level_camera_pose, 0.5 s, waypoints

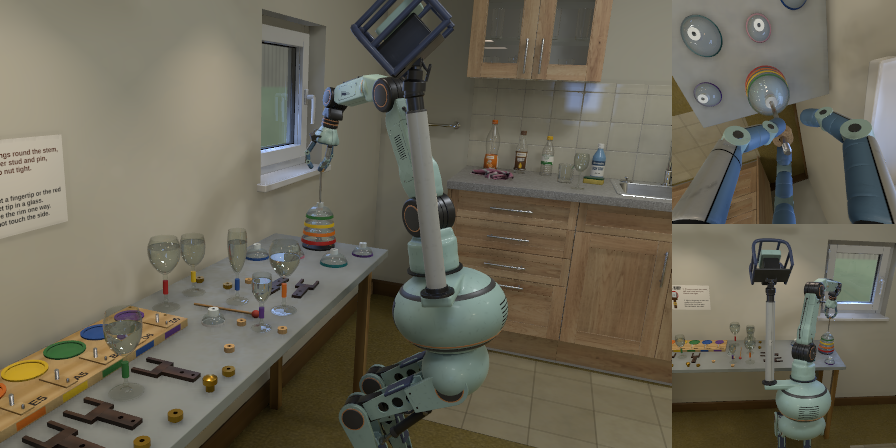R -48 307 2055, -20 98 6, -44 -14 89, 28, tips 0 -7 147, 25 14 147, -26 15 147. Base. Camera 611, 1 24 97, 100 -4 0
R488577764480598506456486589028t500500500i500500500m500500500 B500500500

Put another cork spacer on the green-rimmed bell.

R489584764451586517464463586012t500505498m508494497
